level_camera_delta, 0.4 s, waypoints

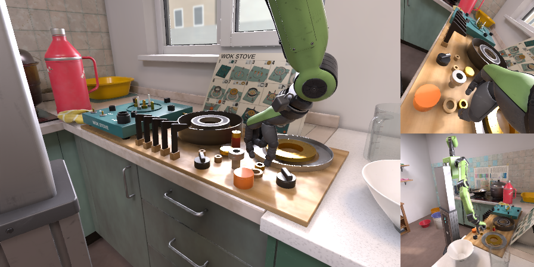R 135 250 500, 0 100 0, -51 0 86, 20, tips 15 23 125, 15 72 126, 7 43 74, -10 40 66. Base. Camera 1097, -1 35 94, 100 2 0

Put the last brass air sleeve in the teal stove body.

R501506503500506500501t500500500i500500500m500500500r500500500 B500500500
